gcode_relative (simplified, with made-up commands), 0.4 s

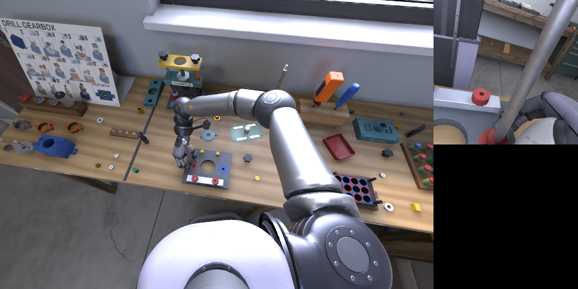R 345 61 30, -33 -35 -88, -73 69 0, 15, tips 12 26 104, 20 53 105, 6 54 104, -8 34 50. Base. Head -6 63. Camera 113 -8 618, 45 -4 -89, -10 -99 0

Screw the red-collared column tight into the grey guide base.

G91 G1 X-0.1 Y-0.7 Z-0.1 A-0.5 B0.0 C-13.2 S0.4
M100 (ring) 0.0 1.0 -1.2
